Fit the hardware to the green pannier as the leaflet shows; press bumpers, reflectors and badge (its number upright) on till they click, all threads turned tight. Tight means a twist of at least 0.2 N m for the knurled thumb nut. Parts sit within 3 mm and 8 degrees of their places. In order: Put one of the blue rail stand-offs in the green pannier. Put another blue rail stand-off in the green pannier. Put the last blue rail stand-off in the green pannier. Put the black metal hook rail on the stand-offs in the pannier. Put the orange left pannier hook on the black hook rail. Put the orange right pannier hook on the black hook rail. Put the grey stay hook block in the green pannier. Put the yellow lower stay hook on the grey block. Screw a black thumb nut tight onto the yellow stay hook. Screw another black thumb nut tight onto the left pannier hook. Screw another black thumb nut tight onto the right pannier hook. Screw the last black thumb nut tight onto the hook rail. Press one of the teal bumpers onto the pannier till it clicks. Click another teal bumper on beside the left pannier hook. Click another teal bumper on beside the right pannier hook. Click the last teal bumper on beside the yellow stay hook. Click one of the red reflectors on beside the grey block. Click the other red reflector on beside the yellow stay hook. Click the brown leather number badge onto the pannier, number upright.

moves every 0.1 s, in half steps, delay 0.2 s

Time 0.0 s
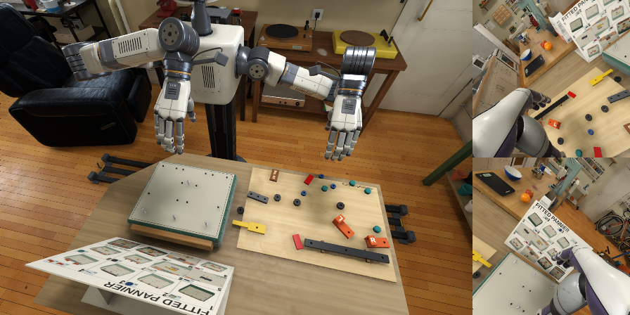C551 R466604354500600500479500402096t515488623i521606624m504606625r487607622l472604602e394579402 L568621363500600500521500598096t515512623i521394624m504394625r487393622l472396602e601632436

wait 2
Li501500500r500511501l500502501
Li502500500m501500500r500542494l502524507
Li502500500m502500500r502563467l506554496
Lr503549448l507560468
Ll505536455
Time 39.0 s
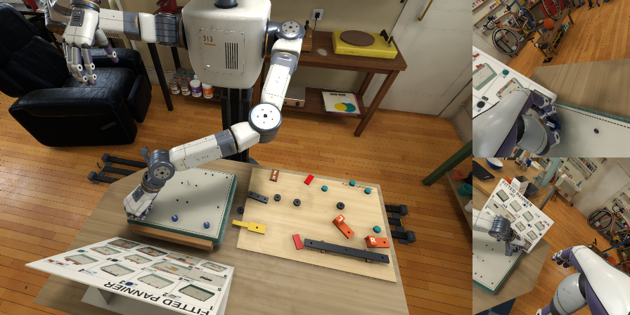C551 R407580394500600500479500402096t515488623i521606624m504606625r487607622l472604602e352571460 L421672332496600501581503559014t515468624i524438626m506439625r490457556l478458551e520613373

L584448487500492500500t500508501m500490500r500501504l501502505e586472473
L608466481500488500500i500494500r500502507l500501504
L617484479502486499500r500501504l500501502
L621498480502484499500r499500503l500500502
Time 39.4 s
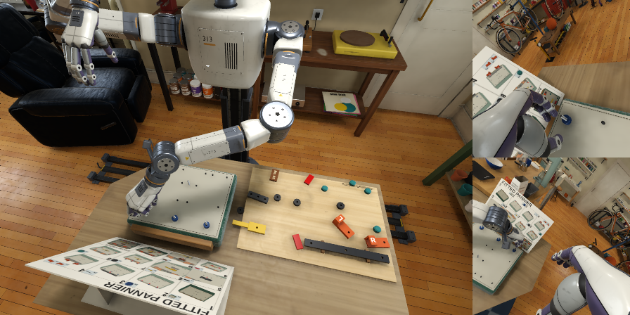C551 R407580394500600500479500402096t515488623i521606624m504606625r487607622l472604602e352571460 L432661330495600500579504562035t515478624i524428626m506428625r490458560l479460554e535608369

L621500480502484499500r500500502
L619500479501486498500r500500502e603494508
L619500479501486498500r500500502l500500502e600490514
L621500480501484498500r500501501e598490519
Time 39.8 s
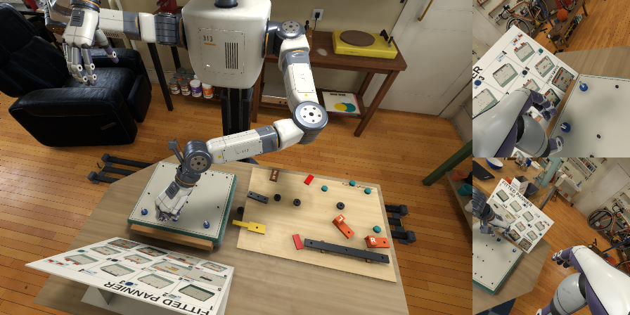C551 R407580393500600500479500402096t515488623i521606624m504606625r487607622l472604602e352571460 L455660326496600500572503570036t515478625i524427626m506428625r490459564l478460557e556608369

L621502480502484499500r500501501e593492524
L622502478502484499500l501500501e588488527
L619500479502486499500
L619500479501486498500
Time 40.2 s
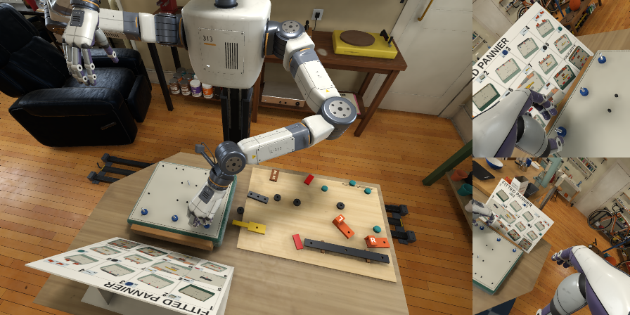C551 R407580393500600500479500402096t515488623i521606624m504606625r487607622l472604602e352571460 L476660322497600500565502576036t515478625i524427626m506428625r490460566l478460559e571606372

L619500479501486498500l500501501
L619500479501484498500
L622500478501484498500
L619500479501484498500e563482543
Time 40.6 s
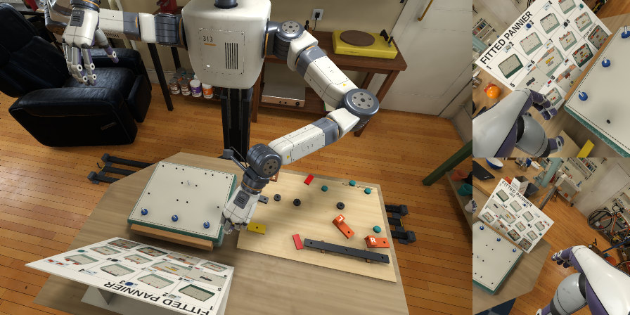C551 R407580394500600500479500402096t515488623i521606624m504606625r487607622l472604602e352571460 L503660318498600500556501583036t515478625i524427626m506428625r490460566l479461560e591604381

L619500479501486498500e559480544
L619500479500486500500e553480543
L621502480500484500500
L619500479501484498500
